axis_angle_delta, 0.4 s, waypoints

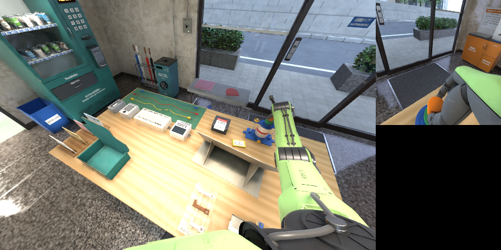R 614 -624 208, 44 -1 -90, -2 -100 0, 17, tips 17 24 124, 16 67 126, 7 45 63, -10 43 56. Base. Head -8 48. Camera 127 -11 771, 66 -9 -74, -14 -99 0

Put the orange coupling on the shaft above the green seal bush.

position: 0.0 0.0 -0.2; rotation: 0.80 0.57 0.20 0.2; gripper: 2.9; thumb: -0.1 -0.8 0.0; index: 0.0 1.0 0.0; middle: 0.0 -0.1 0.5; ring: 0.0 -0.1 0.3
base: 0.0 0.0 0.1
head: -0.1 0.1
